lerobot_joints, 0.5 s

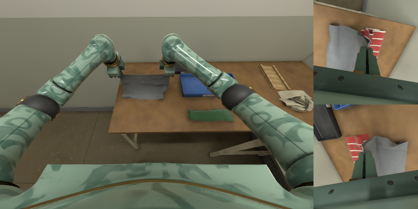R joints 67 10 -57 79 76 -117 -1, 600 -58 133, 35 -1 -94, -94 -2 -35, 2. L joints 61 29 -49 90 81 -115 -11, 597 204 132, 35 1 -94, 94 1 35, 2. Torso joints 324. Base. Head 0 58. Camera 141 0 546, 53 0 -85, 0 -100 0
{"right_j1.pos": 67.1, "right_j2.pos": 9.6, "right_j3.pos": -56.7, "right_j4.pos": 78.6, "right_j5.pos": 75.7, "right_j6.pos": -116.8, "right_j7.pos": -1.0, "right_grip.pos": 2, "left_j1.pos": 61.1, "left_j2.pos": 29.5, "left_j3.pos": -48.6, "left_j4.pos": 90.2, "left_j5.pos": 80.8, "left_j6.pos": -114.6, "left_j7.pos": -10.7, "left_grip.pos": 2, "t1.pos": 324.4, "forward.pos": 0.0, "left.pos": 0.0, "turn_left.pos": 0.0, "pan.pos": 0.1, "tilt.pos": 58.0}

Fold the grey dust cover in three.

{"right_j1.pos": 74.6, "right_j2.pos": 14.8, "right_j3.pos": -58.8, "right_j4.pos": 95.2, "right_j5.pos": 104.3, "right_j6.pos": -138.9, "right_j7.pos": 25.1, "right_grip.pos": 3, "left_j1.pos": 70.7, "left_j2.pos": 37.3, "left_j3.pos": -52.9, "left_j4.pos": 105.5, "left_j5.pos": 107.5, "left_j6.pos": -132.4, "left_j7.pos": 11.8, "left_grip.pos": 2, "t1.pos": 324.5, "forward.pos": 0.1, "left.pos": 0.0, "turn_left.pos": 0.0, "pan.pos": 0.2, "tilt.pos": 58.0}
